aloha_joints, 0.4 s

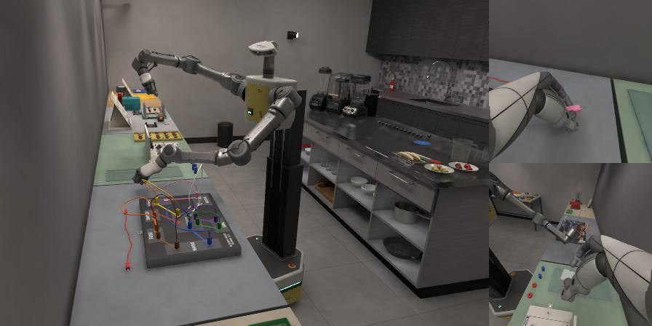R joints 85 86 -73 79 147 -91 -40, 554 -430 422, -41 19 -89, 42 91 1, 14, tips 16 29 122, 18 73 123, 7 47 80, -11 44 71. L joints 48 11 -53 62 11 -45 95, 801 -44 50, 18 -53 -83, -95 -32 -1, 0, tips 18 -38 122, 19 -62 123, 7 -47 74, -11 -44 65. Torso joints 845. Base. Camera 1321 1700 759, -52 -79 -32, -84 54 4
[0.832, 0.193, -0.922, 1.081, 0.186, -0.784, 1.661, 0.00, 0.018, -0.038, 0.122, 0.019, -0.062, 0.123, 0.007, -0.047, 0.074, -0.011, -0.044, 0.065, 1.481, 1.505, -1.270, 1.378, 2.570, -1.597, -0.694, 0.14, 0.016, 0.029, 0.122, 0.018, 0.073, 0.123, 0.007, 0.047, 0.080, -0.011, 0.044, 0.071, 0.845, 0.000, 0.000, 0.000]

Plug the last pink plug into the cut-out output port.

[1.039, 0.356, -1.019, 1.311, 0.486, -1.190, 1.255, 0.00, 0.021, -0.068, 0.106, 0.026, -0.034, 0.103, 0.007, -0.047, 0.069, -0.011, -0.045, 0.061, 1.480, 1.505, -1.270, 1.379, 2.570, -1.597, -0.695, 0.14, 0.016, 0.029, 0.122, 0.017, 0.073, 0.123, 0.006, 0.047, 0.081, -0.011, 0.043, 0.071, 0.845, 0.000, 0.000, 0.000]
